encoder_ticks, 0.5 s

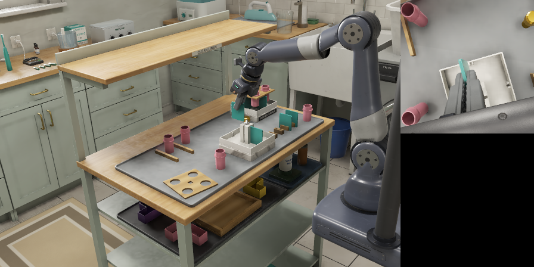R joints -7 18 85 -4 53 8, 553 32 172, 41 1 -91, 2 -100 0, 3. Torso joints 367. Base. Camera -414 1158 761, 65 -63 -42, -71 -70 -5
1965,2253,3017,1999,2651,2139,3,367,0,0,2048

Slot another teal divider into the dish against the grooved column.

1961,2255,3029,1987,2633,2157,0,367,0,0,2048
